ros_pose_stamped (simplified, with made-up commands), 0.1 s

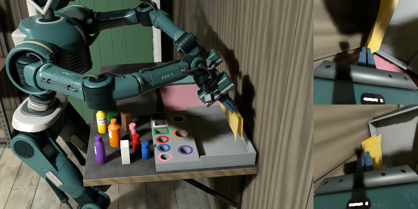R 696 -182 997, 62 14 -77, -75 -16 -64, 2. L 660 3 1000, 63 14 -77, -75 -17 -64, 2. Base. Camera 614 -1227 1608, -14 86 -50, 99 14 -3
right_pose: {position: {x: 0.6960, y: -0.1819, z: 0.9975}, orientation: {x: -0.731, y: 0.592, z: -0.209, w: 0.268}}
right_gripper: {position: 0.0022}
left_pose: {position: {x: 0.6600, y: 0.0033, z: 1.0005}, orientation: {x: -0.735, y: 0.586, z: -0.214, w: 0.265}}
left_gripper: {position: 0.0022}
base: {forward: 0.0000, left: 0.0000, turn_left: 0.000}

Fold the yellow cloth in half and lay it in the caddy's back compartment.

right_pose: {position: {x: 0.7021, y: -0.1885, z: 0.9898}, orientation: {x: -0.730, y: 0.592, z: -0.211, w: 0.270}}
right_gripper: {position: 0.0000}
left_pose: {position: {x: 0.6667, y: -0.0032, z: 0.9918}, orientation: {x: -0.731, y: 0.588, z: -0.216, w: 0.269}}
left_gripper: {position: 0.0000}
base: {forward: 0.0001, left: -0.0001, turn_left: 0.000}
